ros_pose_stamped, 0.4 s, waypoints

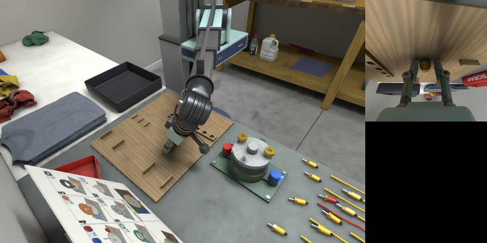R 376 -675 31, -46 -7 -88, 17 -99 -1, 38. Camera 762 -976 581, -53 51 -68, 73 68 -6
pose: {position: {x: 0.3759, y: -0.6748, z: 0.0307}, orientation: {x: 0.967, y: 0.083, z: -0.239, w: 0.018}}
gripper: {position: 0.0384}

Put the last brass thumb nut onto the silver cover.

pose: {position: {x: 0.3694, y: -0.6742, z: 0.0362}, orientation: {x: 0.996, y: 0.089, z: 0.011, w: -0.001}}
